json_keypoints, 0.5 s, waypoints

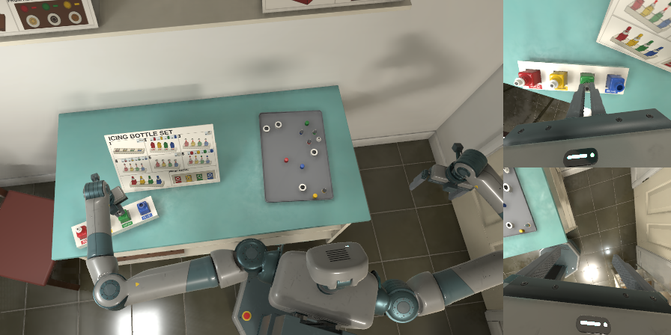R 481 -319 320, 0 0 -100, 0 -100 0, 128. L 143 795 119, 0 0 -100, 78 -63 0, 13. Base. Camera -121 212 1659, 36 8 -93, 27 -96 2
{"right": {"points": [480.8, -318.5, 440.1, 480.6, -244.6, 320.0, 480.5, -392.6, 320.1]}, "left": {"points": [142.9, 795.3, 238.9, 155.5, 784.7, 118.9, 129.8, 805.3, 118.9]}, "base": [0.0, 0.0, 0.000]}

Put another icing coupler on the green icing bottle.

{"right": {"points": [480.5, -318.5, 440.1, 480.4, -244.5, 320.1, 480.4, -392.5, 320.2]}, "left": {"points": [142.9, 794.9, 232.5, 161.2, 780.1, 112.5, 124.6, 809.5, 112.5]}, "base": [-0.2, 0.1, 0.000]}
